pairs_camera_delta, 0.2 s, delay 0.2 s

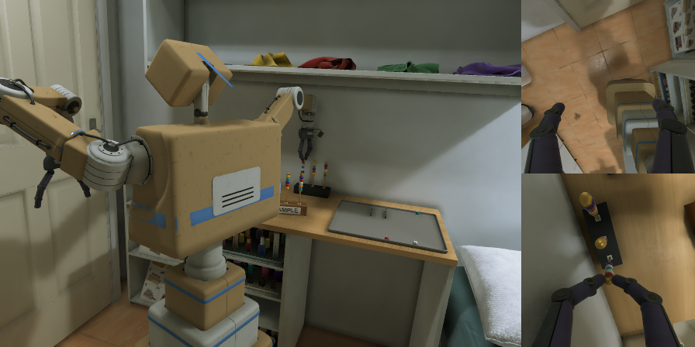R 212 -76 1723, -5 97 25, -63 16 -76, 8, tips 0 -12 145, 0 13 146. L -612 77 1108, -5 97 25, 61 -17 77, 126, tips 0 75 146, 0 -74 147. Base. Camera 521, 5 -97 -25

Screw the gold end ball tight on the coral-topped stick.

R: position x=-1 y=+2 z=-1 rotation rx=-3.1 ry=+49.4 rz=+12.6 grip=-8 thumb thumb_x=+0 thumb_y=+5 thumb_z=-2 index index_x=+0 index_y=-8 index_z=-3 | L: position x=+0 y=+0 z=+0 rotation rx=+0.1 ry=+0.0 rz=+0.0 | base forward=+0 left=+0 turn_left=+0.0
